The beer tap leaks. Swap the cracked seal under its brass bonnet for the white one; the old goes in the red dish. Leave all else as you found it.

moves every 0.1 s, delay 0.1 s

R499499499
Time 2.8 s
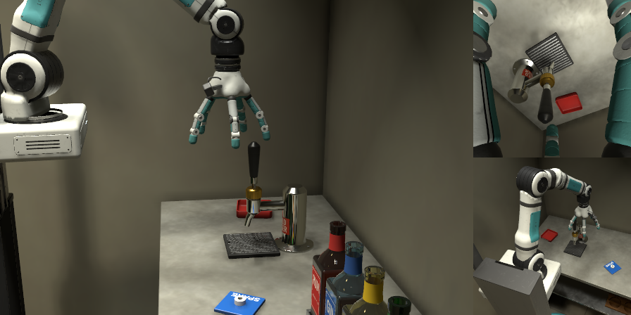C515 R499571572500600500481500598158t500410647i585472647m553573647r447573647l415472647e414453579

R499499500500506500500t500504500i496501500m498497500r502497500l504501500
R500499502500515500500t500507500i493502500m496494500r504494500l507502500
R501500503500525500500t500510500i491503500m494492500r506492500l509503500
R502500504500535500500t500510500i491503500m494492500r506492500l509503500
R503499505500541499500t500508500i491503500m494492500r506492500l509503500
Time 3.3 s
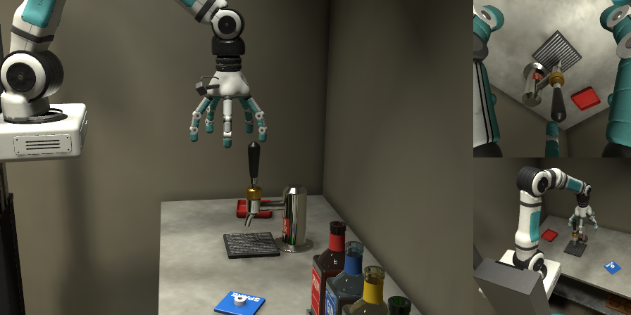C515 R499571573500600500510500600145t500420647i577475647m547565647r453565647l423475647e414453579

R503499506500542499500t500506500i490503500m494492500r506492500l510503500
R503500508501542500500t500505500i490504500m494491500r506491500l510504500
R504500509501543500500t500506500i490504500m494491500r506491500l510504500
R505500510500543500500t500507500i490503500m494491500r506491500l510503500
R506499510500542500500t500507500i489503500m493491500r507491500l511503500
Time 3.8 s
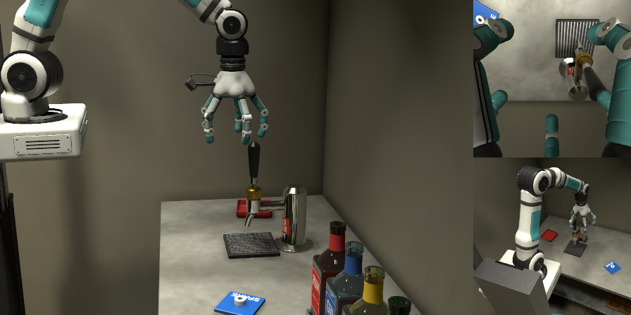C515 R502571577500600500579500561116t500430647i562480647m538552647r462552647l438480647e416454580

R507500512500542500500t500508500i489503500m493491500r507491500l511503500
R507500513500543500500t500508500i489504500m493491500r507491500l511504500
R507500513501543500500t500509500i489504500m493491500r507491500l511504500
R507500513501542499500t500508500i489504500m493491500r507491500l511504500
R506500512500542499500t500509500i489503500m493491500r507491500l511503500
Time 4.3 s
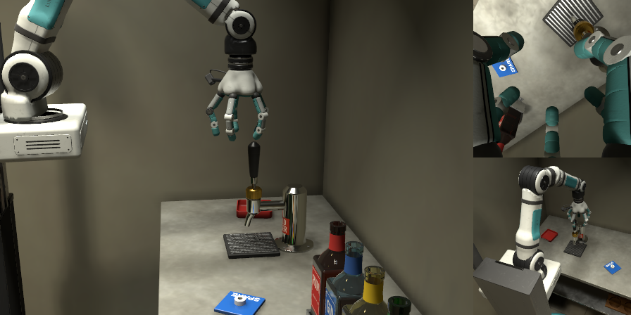C515 R507572585500600500599500484085t500443647i545485647m528539647r472539647l455485647e420455582

R506500511500543500500t500510500i489503500m493490500r507490500l511503500
R506500511500543500500t500511500i489503500m494491500r507491500l511504500
R506500510500542500500t500511499i494502499m497495499r503495499l506502499
R505500509501542499500t500511499i496502499m498496499r502496499l504502499
R504500509501543499500t500511500
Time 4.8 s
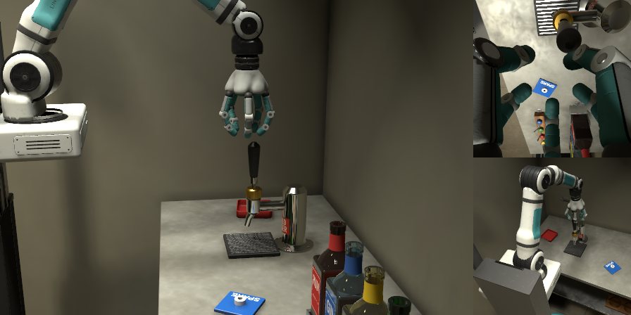C515 R511572591500600500556500417055t500460647i531490647m519527647r481527647l469490647e423457584

R504500508500543500500t500503499i493502498m495494498r505494498l507502498
R504500507500542500500t500512495i479507491m487482491r513482491l521507491
R504500506500542500500t500502501i500500501m500501501r500501501l500500501
R503499506500543500500t500505499i496501499m498497499r502497499l504501499
R503499505501543500500t500497502i511496504m507509504r493509504l489496504
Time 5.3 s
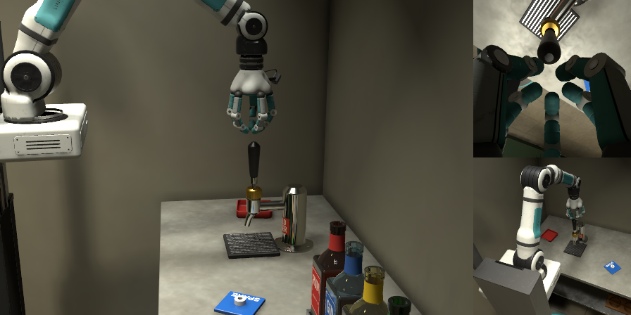C515 R513573596500600500478499402033t500471645i521493644m513518644r487518644l479493644e426458586

R502500504501542499500t500498501
R501500503500542499500i507498502m504506502r496506502
R501500503500543500500l497499501
R501500503500537500500
R501499502500528500500
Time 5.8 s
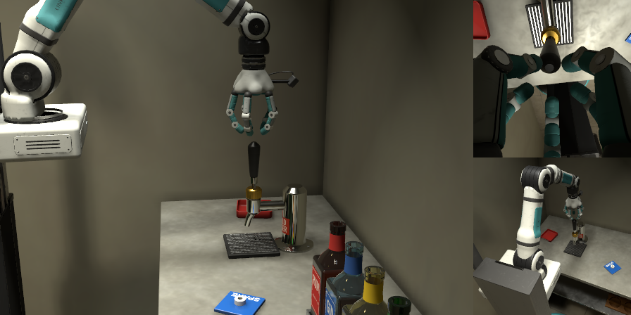C515 R515573598500600500414500448045t500469646i529491646m518525646r482525646l471490646e427459587

R500499500500517500500
R499499499500507500500
hold
hold
hold
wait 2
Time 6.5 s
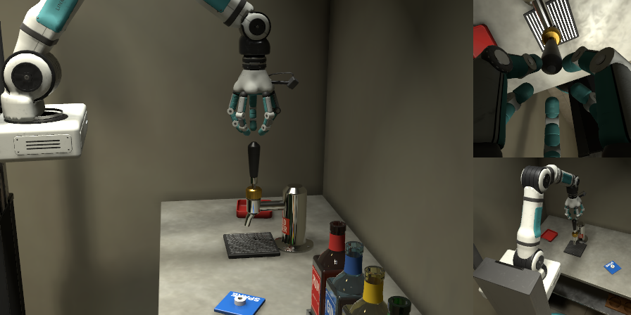C515 R515573599500600500405500468045t500469647i529491646m518525646r482525646l471490647e427459587

R499498499
hold
hold
R499501498
R499508499
R499516500
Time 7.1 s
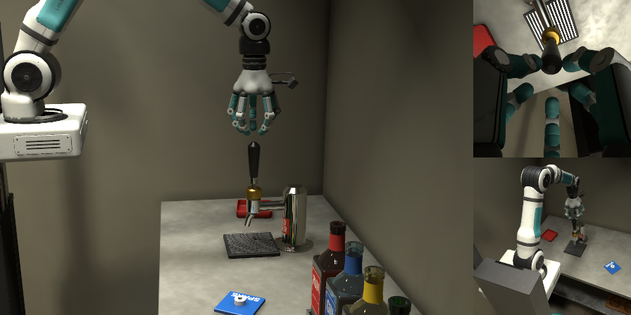C515 R515573599500600500405500468045t500469647i529491646m518525646r482525646l471490647e427459587

R499522500
R499524499
R499520499
R498513499
R498505499
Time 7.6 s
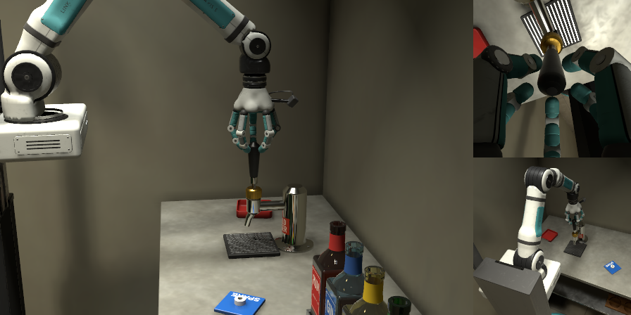C515 R515585599500600500405500468045t500469647i529491646m518525646r482525646l471490647e433462588

R499501499
hold
hold
R499499499501499500500t500502500i499500500m499499500r501499500l501501500
Rt500505500i496501500m497497500r502497500l505502500
R500499499500499500500
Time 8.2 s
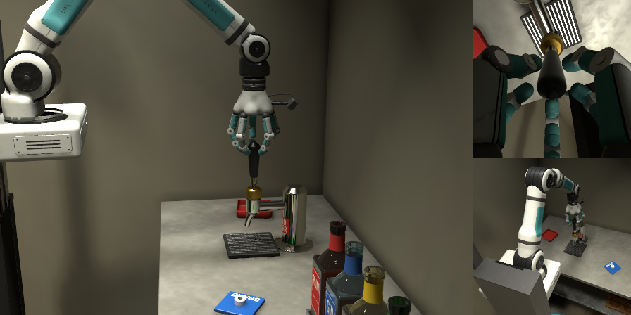C515 R515586599500600500406500467045t500470647i529491646m518525646r482525646l471490647e433463588

Rt500505500i496501500m498496500r503496500l505501500
R499500499500499500500t500505500i496501500m498496500r503496500l505501500
Rt500505500i496502500m498496500l505501500
R499499499500499499500t500505500i496502500m497496500r503496500l505502500
R499499499500497499500t500499500i496502500m497496500r503496500l501500500
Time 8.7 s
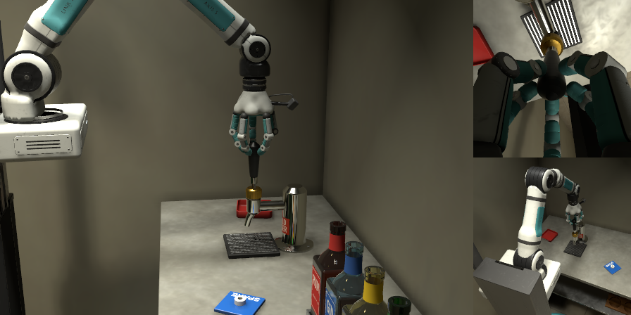C515 R515586599500600500406500466031t500477647i523492646m514520646r486520646l478493647e433463588

R499499499500492500500i495501500m499498500r500499500
R499499499500485500500t500506497i494501497m496495497r504495497l508503496
R499499499500469500500t500517492i482506489m489484489r512484489l521508488
R499499499500454500500t500521489i475507483m484478483r517478483l528511482
R499499499500449500500t500522487i472506481m485475481r519478481l528513480
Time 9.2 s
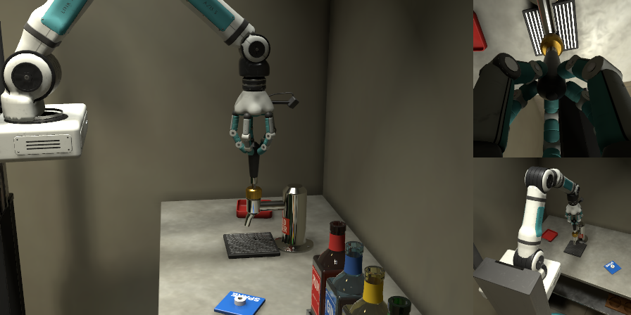C515 R515586599500600500419500441026t500479646i521496646m511518646r486516646l480491647e433463588

R499498499500448500500t500523486i470504480m486472479r523477478l530517477
R498498499500447500500t500525484i468504477m485469476r525475475l532518474
R498498499500447500500
R499498499500447500500t500525484i467505477
R499498499500447499500
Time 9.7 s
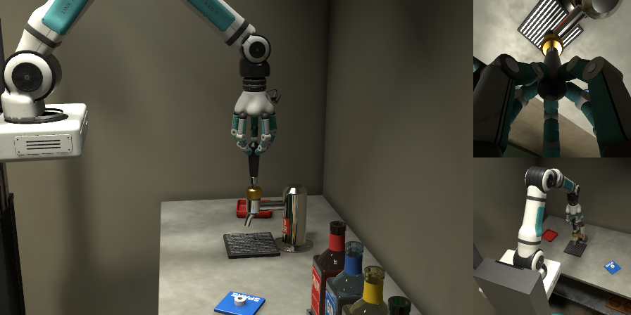C515 R515586599500600500505500400025t500480646i520496645m511517646r487516646l481492646e433463588

R499497498500447499500
R499497498500447500500
R499496499500447500500
R499495499500448500500
R499495499500448499500
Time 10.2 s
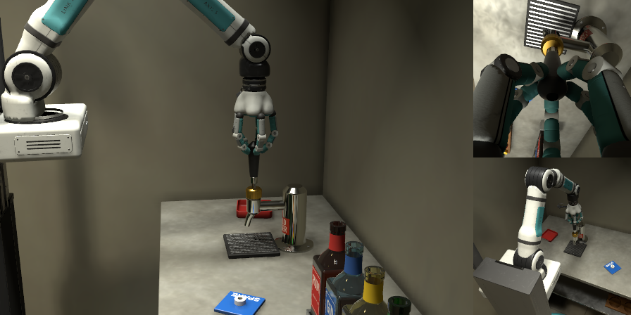C515 R515586599500600500587500451025t500480646i520496646m511517646r487516646l481492646e433463588

R499495499500447499500i466505476l531517475
R499495499500447500500
R499495499500448500500
R499495499500448499500
R499495499500447499500
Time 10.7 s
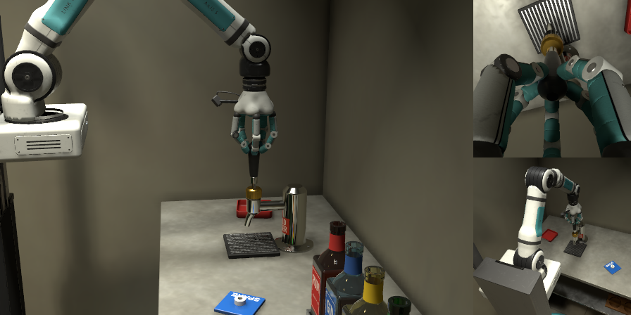C515 R515586599500600500588500547025t500480646i520495646m512517646r488517646l481493646e433463588

R499495499500447500500
R499495499500448500500
R499495499500448499500
R499495499500447499500
R499495499500447500500
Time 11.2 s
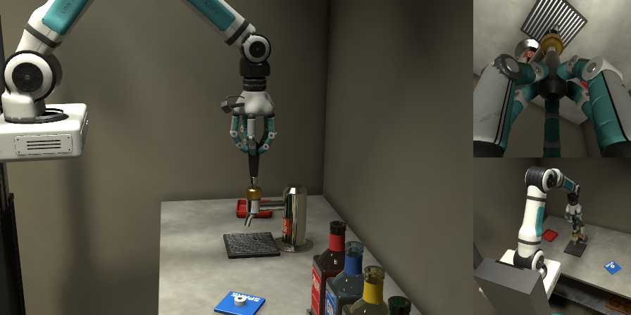C515 R515586599500600500508500600025t500480646i520495646m512517646r488517646l481493646e433463588

R499495499500448500500
R499495499500448499500
R499495499500447499500
R499495499500447500500
R499495499500448500500
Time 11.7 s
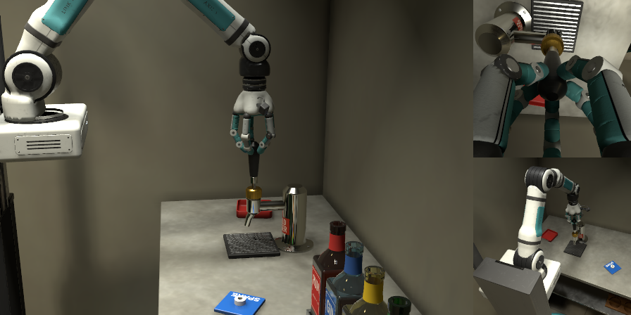C515 R515586599500600500420500560025t500480646i520495646m512517646r488517646l481493646e433463588

R499495499500458499500i467505477m482470475r522474476l531517475
R499495499500478499500
hold
R499495498
hold
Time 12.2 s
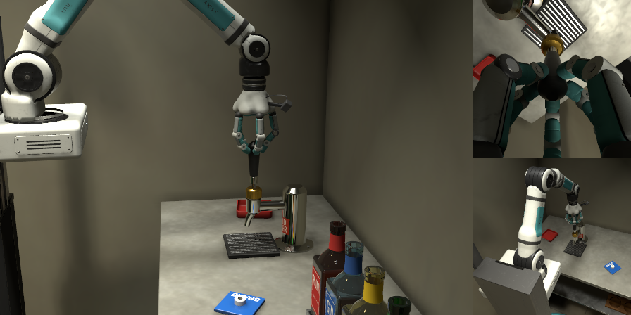C515 R515586599500600500400500505025t500480646i520495646m512517646r488517646l481493646e433463588

Rt500515492i480503489m489482488r513484488l519510488
R499496498501501500500t500501499i498500499m499498499r501498499l502501499
R499497499t500499500i501500500m500501500r500501500l499500500
R499498499500502500500
R499499499500503500500t500500499m500500499r500500499l500500499
R498500499500506500500t500499499i500500499l500500499
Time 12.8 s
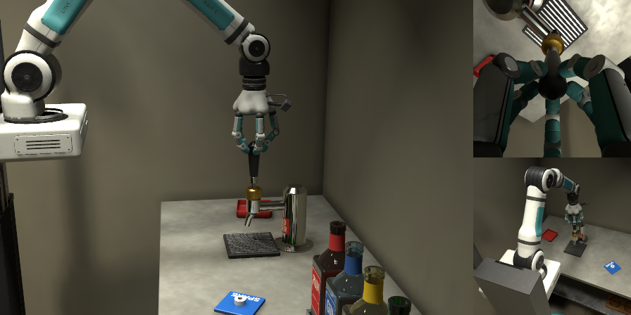C515 R515585599501600500400501507030t500478646i522494647m514519647r487519647l479493647e433463588

R498500499500516500500t500496499i503499499m502502499r498502499l497499499
R499500499500534501500t500494501i505498500m503504500r497504500l495498500
R499499499500547501500t500496501l495498500
R499499499500551500500i502498501r498502501
R499499499500552500500l499500500
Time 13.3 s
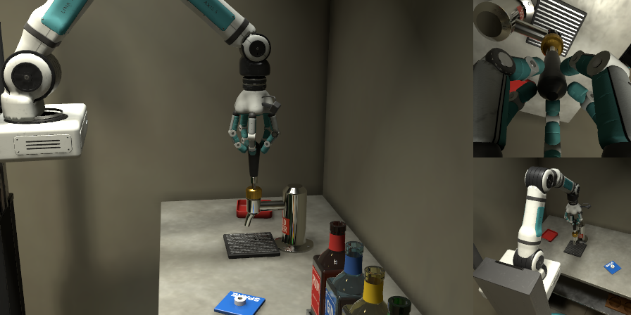C515 R515585599500600500415500552039t500472646i526493646m516522646r485522646l474491646e433463588

R499500499500552500500
R499500499500552500500
R499499499501552500500
R499499499501552500500
R499499499500551500500
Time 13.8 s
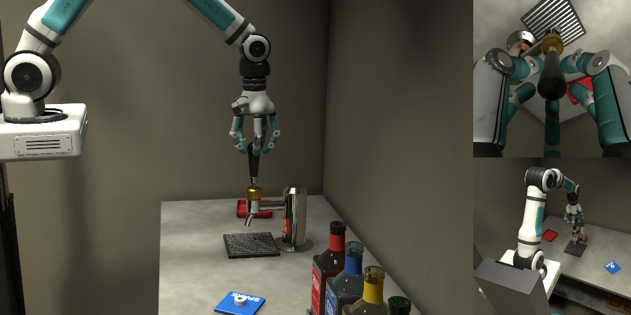C515 R515586599500600500497500600040t500472647i527491647m517523646r484523647l473491646e433463588

R499499499500551500500
R499499499500552500500
R499499499500552500500
R499499499500552500500
R499499499501552500500
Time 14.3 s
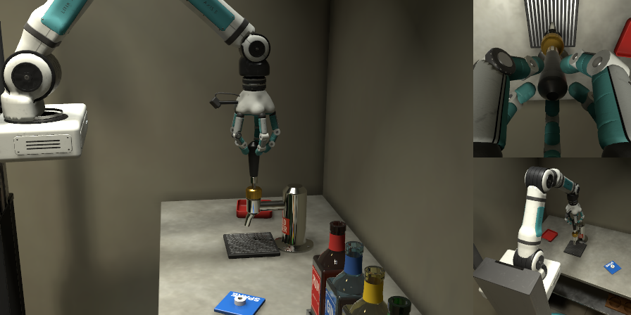C515 R515586599500600500582500557040t500472647i527491647m517523646r484523647l473491646e433463588

R499499499501551500500
R499499499500551500500
R499499499500552500500
R499499499500552500500
R499499499501552500500
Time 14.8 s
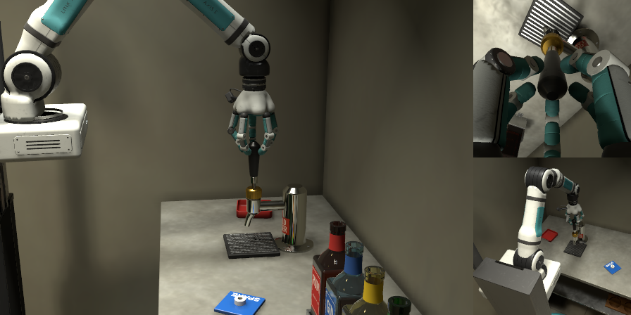C515 R515586599500600500593500463040t500472647i527491647m517523646r484523647l473491646e433463588

R499499499501552500500
R499499499500552500500
R499499499500551500500
R499499499500551500500
R499499499500552500500
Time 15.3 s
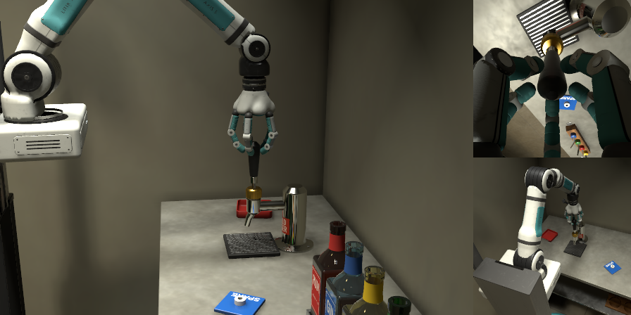C515 R515586599500600500520500402040t500472647i527491647m517523646r484523647l473491646e433463588

R499499499500552500500
R499499499500552500500
R499499499500552500500
R499499499501552500500
R499499499501548500500
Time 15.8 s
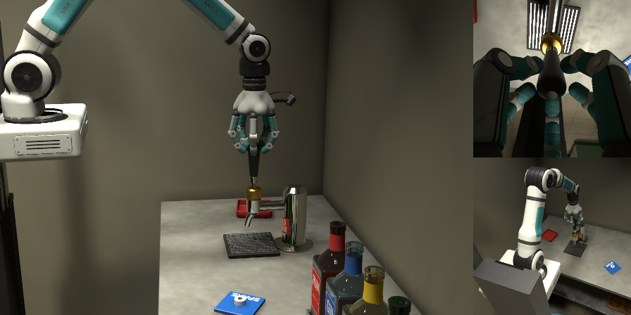C515 R515586599500600500429500430040t500472647i527491647m517523646r484523647l473491646e433463588

R499499499500529500500
R499499499499510500500
hold
hold
Rt500502500i498501500m499499500r501498500l501500500
